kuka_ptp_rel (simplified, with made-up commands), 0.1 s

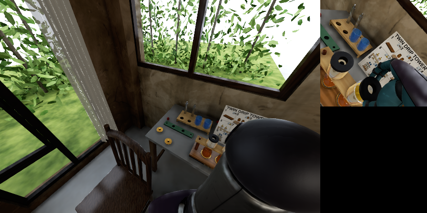R joints 34 2 -31 119 43 39 -73, 302 -309 1008, 0 1 -100, 93 -38 0, 50, tips 14 13 124, 24 78 125, 6 78 125, -10 43 56, -22 42 51. Torso joints 630. Base. Camera 26 141 1528, 78 -11 -62, -14 -99 0

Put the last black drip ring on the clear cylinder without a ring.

PTP_REL {A1 0.85, A2 1.40, A3 -0.45, A4 -0.67, A5 2.34, A6 2.65, A7 -1.21}
GRIP(34.8)
